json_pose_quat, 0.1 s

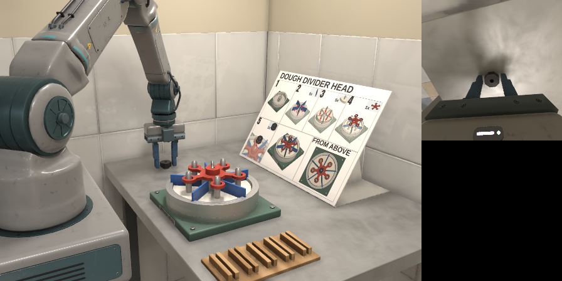R 438 404 838, 0 0 -100, 99 -11 0, 41. Base. Camera 23 -659 1257, 45 84 -30, 88 -47 0
{"arm": {"position": [0.438, 0.404, 0.838], "rotation": [0.002, -0.745, -0.667, 0.001], "gripper": 0.041}, "base": [0.000, 0.000, 0.000]}

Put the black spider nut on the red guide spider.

{"arm": {"position": [0.438, 0.403, 0.838], "gripper": 0.008}}
